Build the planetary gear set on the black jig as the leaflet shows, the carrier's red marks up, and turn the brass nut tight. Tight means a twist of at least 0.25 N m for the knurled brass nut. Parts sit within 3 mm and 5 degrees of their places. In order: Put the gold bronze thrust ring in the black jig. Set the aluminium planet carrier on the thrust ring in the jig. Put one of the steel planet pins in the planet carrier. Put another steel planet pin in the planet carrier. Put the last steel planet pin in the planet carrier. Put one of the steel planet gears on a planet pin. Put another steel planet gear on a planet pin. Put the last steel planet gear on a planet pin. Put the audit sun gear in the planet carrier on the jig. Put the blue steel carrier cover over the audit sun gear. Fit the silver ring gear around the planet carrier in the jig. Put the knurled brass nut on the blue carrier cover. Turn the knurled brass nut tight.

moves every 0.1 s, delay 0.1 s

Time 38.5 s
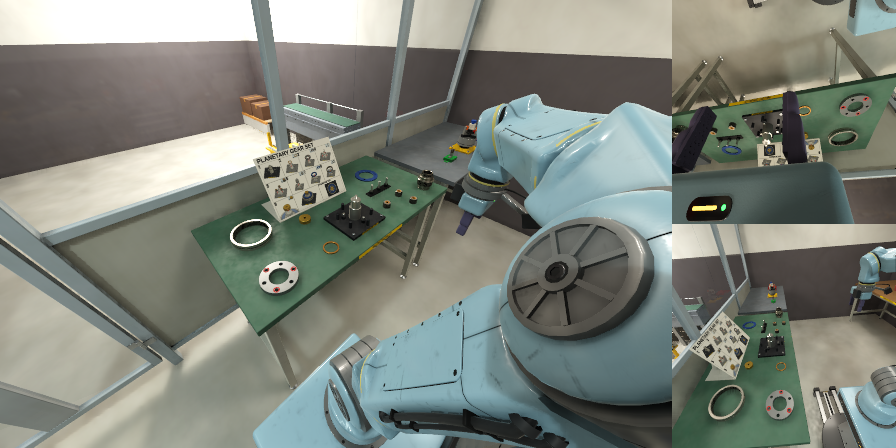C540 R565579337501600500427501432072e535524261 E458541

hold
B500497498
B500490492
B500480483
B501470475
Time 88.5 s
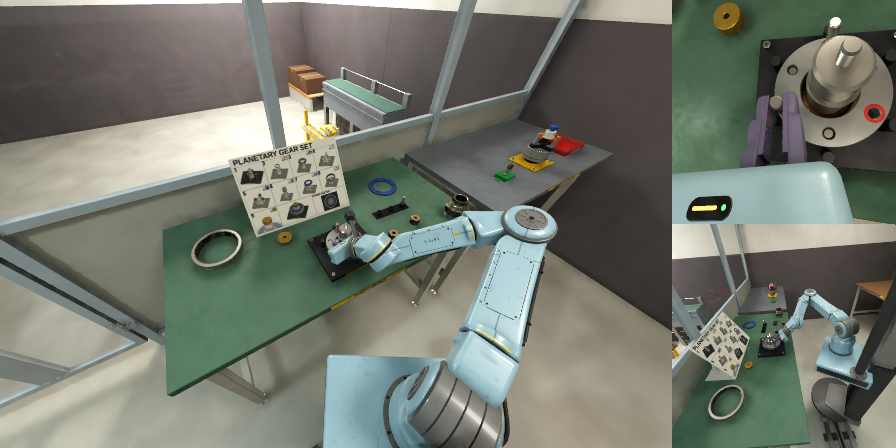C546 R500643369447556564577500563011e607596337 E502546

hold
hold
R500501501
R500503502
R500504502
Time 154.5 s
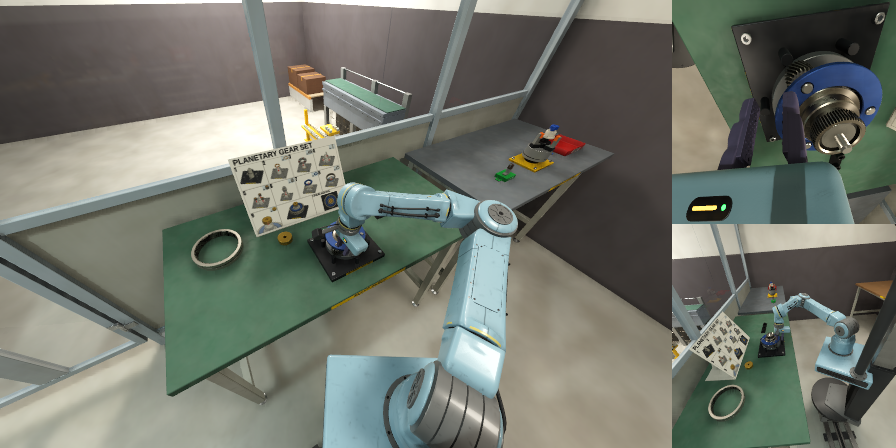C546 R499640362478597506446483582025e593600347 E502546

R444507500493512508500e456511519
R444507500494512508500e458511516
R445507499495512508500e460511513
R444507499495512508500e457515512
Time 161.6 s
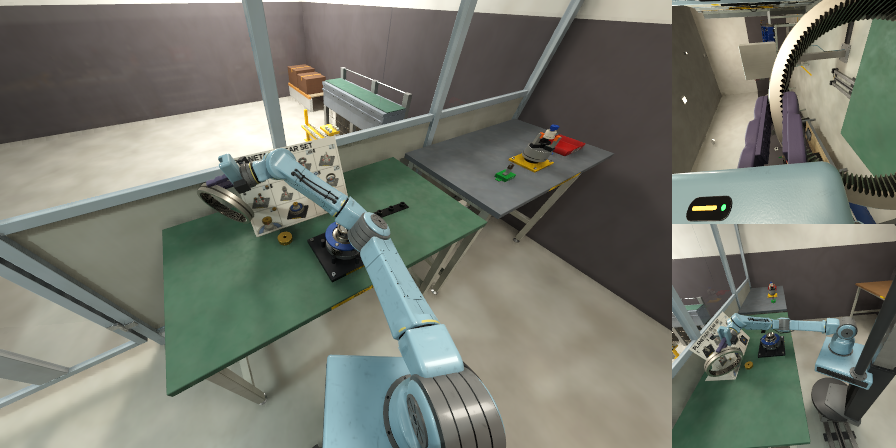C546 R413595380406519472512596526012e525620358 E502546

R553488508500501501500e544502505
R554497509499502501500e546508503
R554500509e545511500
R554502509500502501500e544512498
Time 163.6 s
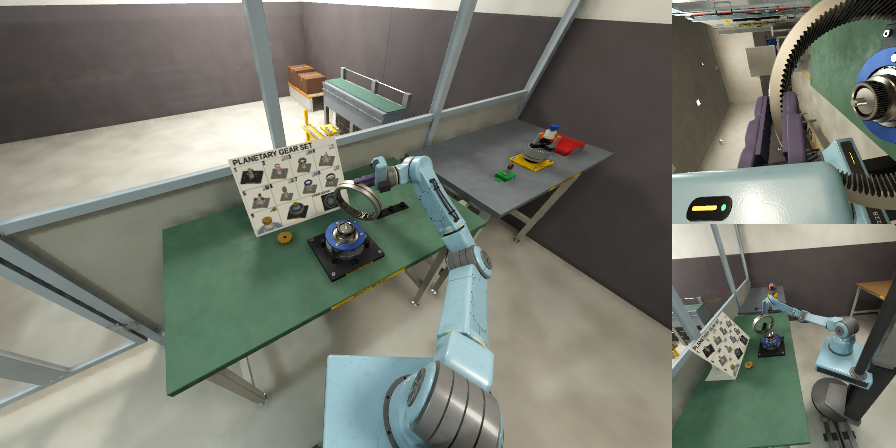C546 R514607396403516482512597521012e598641343 E502546

R500502499
hold
hold
R499502496502500499500
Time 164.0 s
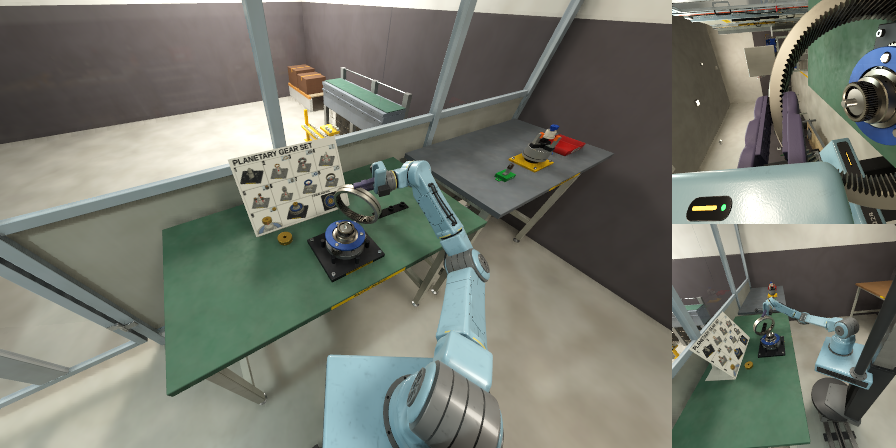C546 R514610396403516482512597521012e598643343 E502546

R497507491505500497500e507501495
R494511486508500496500e512498493
R493511484511500494500
R492510482513500492500
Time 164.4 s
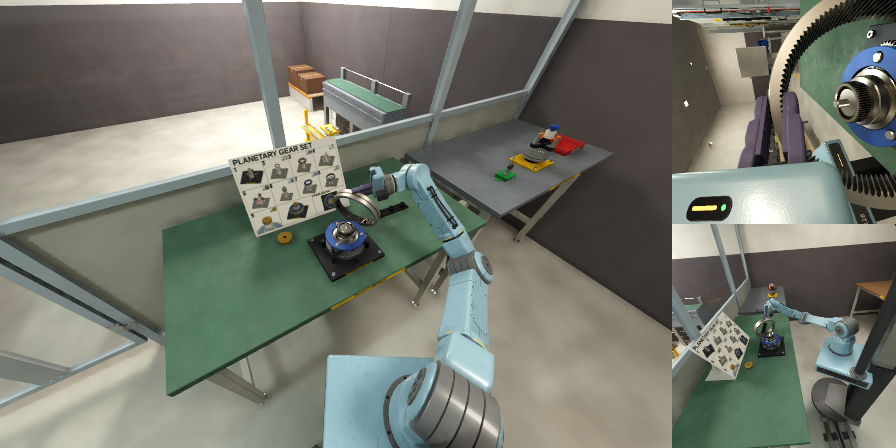C546 R513614392404521484516595528012e600644341 E502546

R490509480515500491500e511491495
R489509479516500491500e513488494
R490510479516499491500e511490495
R491512480516499490500
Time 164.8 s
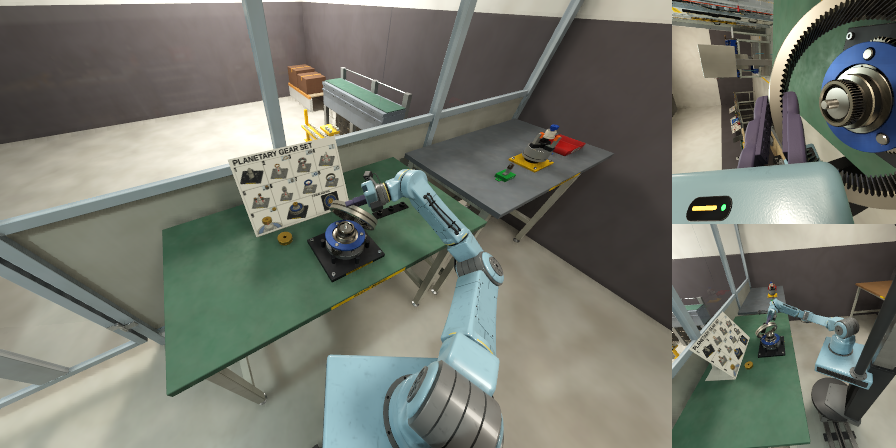C546 R508619384407536491528584547012e605642339 E502546

R491513481516500490500e509489496
R491515483516500491500e511484495
R492517483516500491500
R493517485515500491500
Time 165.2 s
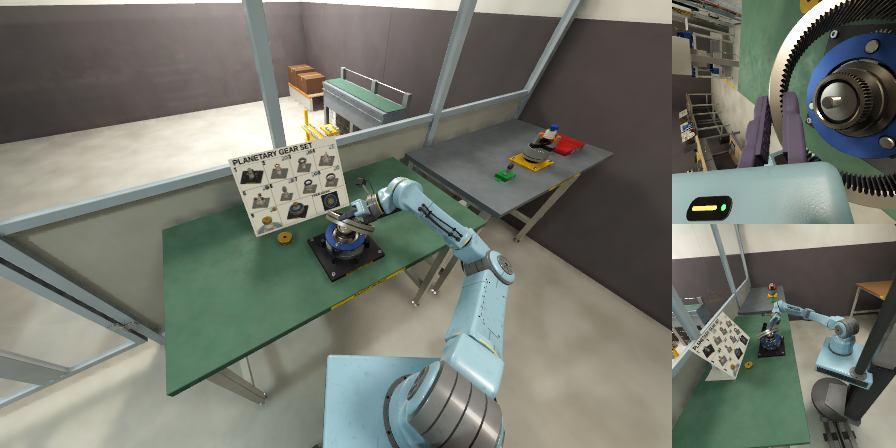C546 R503626376414550501538565566012e609637337 E502546

R494516487514500491500
R495516488513500492500e500500500
R495515490512500493500
R496512492509500494500
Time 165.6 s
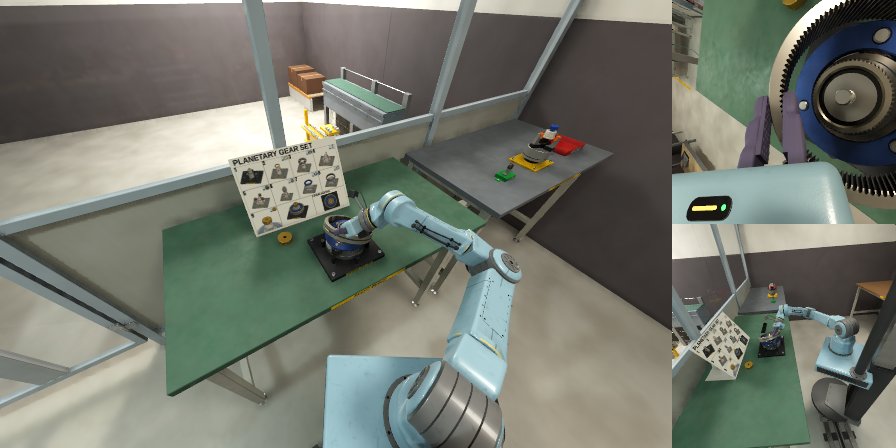C546 R500633371420559512545545577012e610636336 E502546

R498510493508500495500
R498509494507500496500
R498508495506500496500
R499507496505499497500e499503500
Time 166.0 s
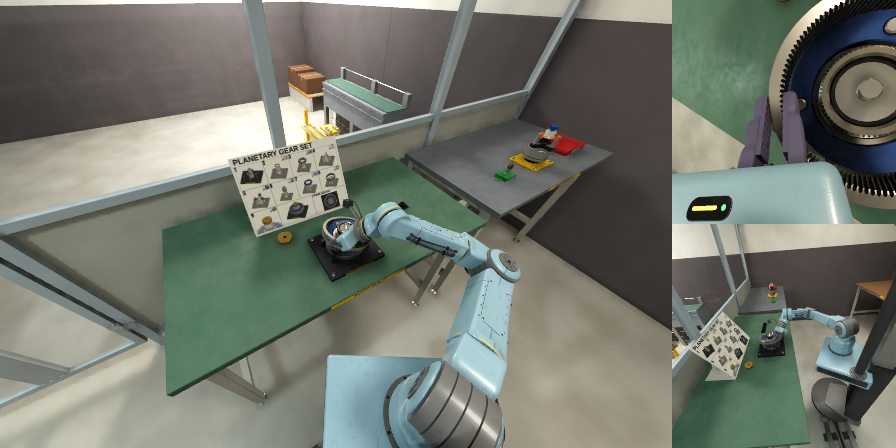C546 R498639368426563522549528583012e610636336 E502546

R500505497504499498500e498505500
R500504498503500498500e497502501
R500504498503500498500
R500503498503500498500
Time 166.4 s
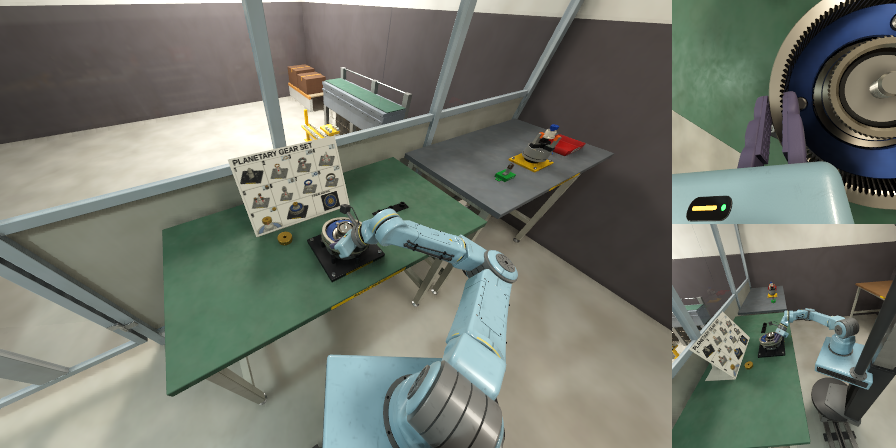C546 R498642367429565527550520584012e609637337 E502546

R500503499503500498500
R500502499
hold
hold
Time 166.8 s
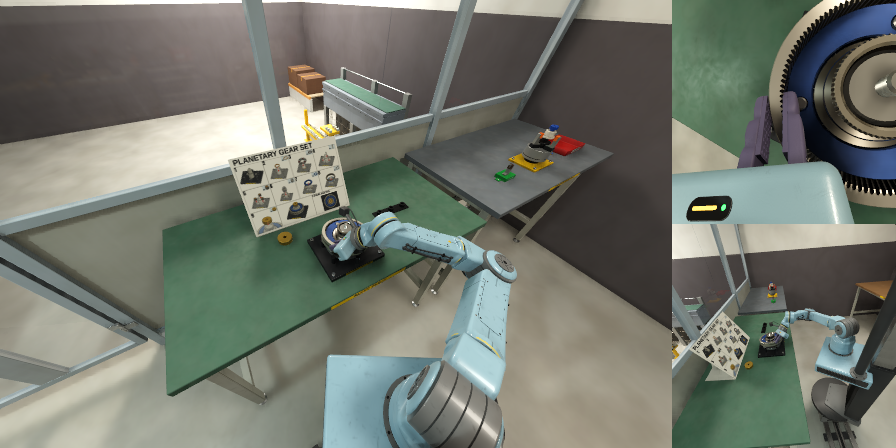C546 R498643366430565529550516585012e609638337 E502546

R500504500500500499510
R500504500500500499508
hold
hold
hold
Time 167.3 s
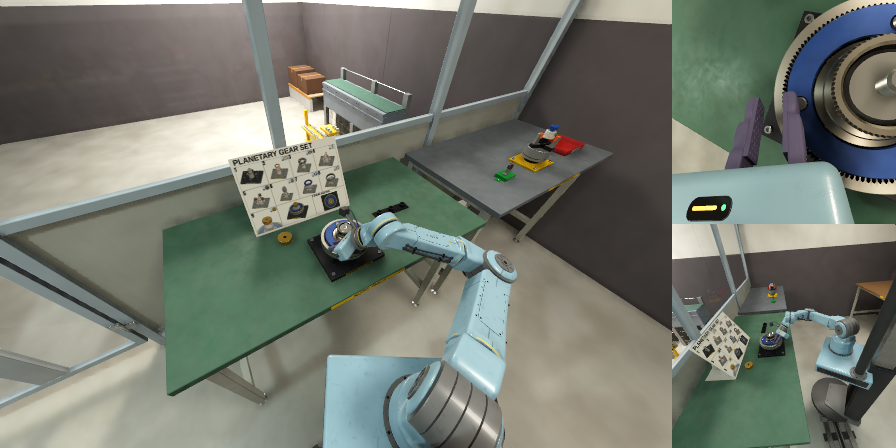C546 R498643366430565530550515585020e609638337 E502546

hold
R501495499
R500487500499501499519e499484504
R488486509501505500500e486484513
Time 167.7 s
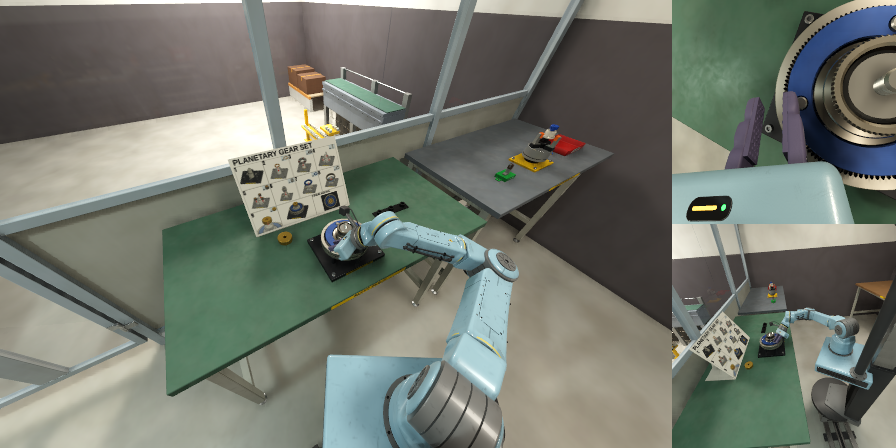C546 R498641366430565530550515585020e609636337 E502546

R473492519503509500530e472486522
R462497526505513499500e461488528
R458498529506516499519e451490530
R456503530507516500500e448494527
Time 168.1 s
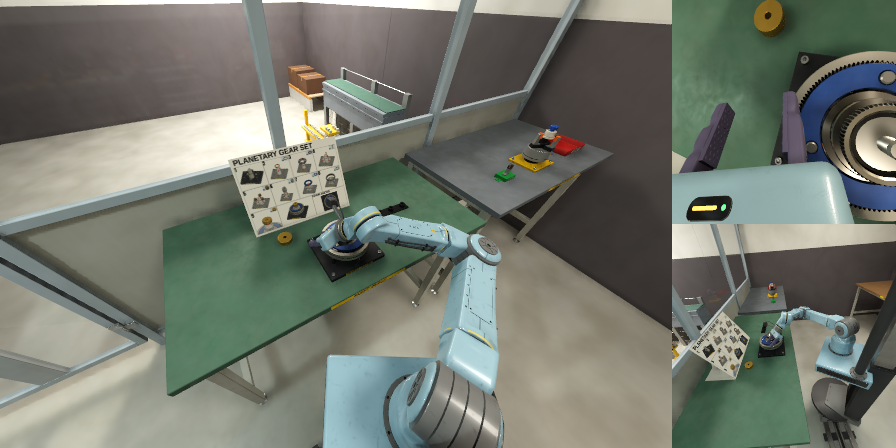C546 R485638375436564543563511577054e599630345 E502546

R457507530507516500511e447497523
R460516528506515499500e449507518
R463526525505513499500e451514513
R472531519505511499500e461521507
